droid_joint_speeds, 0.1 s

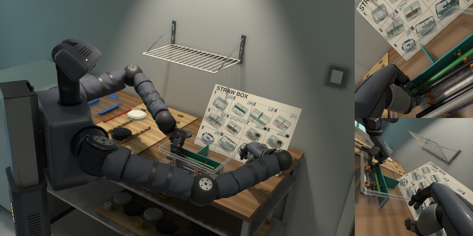R joints 70 37 -51 47 125 -82 -78, 657 -228 915, 9 49 -87, 14 86 50, 26, tips 15 26 124, 24 67 125, 6 67 125, -10 40 66, -22 39 59. L joints 100 12 -105 107 64 -100 120, 498 31 858, -1 11 -99, -89 -46 -4, 0, tips 15 -36 124, 16 -56 126, 7 -44 65, -10 -42 58, -22 -41 52. Torso joints 579. Base. Camera -247 -1222 1705, 46 78 -43, 87 -48 6

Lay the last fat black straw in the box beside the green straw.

[0.00, 0.00, 0.00, 0.00, 0.00, 0.00, 0.00, 0.72, 0.000, 0.000, 0.000, 0.000, 0.000, 0.000, 0.000, 0.000, 0.000, 0.000, 0.000, 0.000, 0.000, 0.000, 0.000, 0.00, 0.00, 0.00, 0.00, 0.00, 0.00, 0.00, 1.00, 0.000, 0.023, 0.007, 0.000, -0.021, 0.005, 0.000, 0.000, 0.000, 0.000, 0.000, 0.000, 0.000, 0.000, 0.000, 0.000, 0.000, 0.000, 0.00]
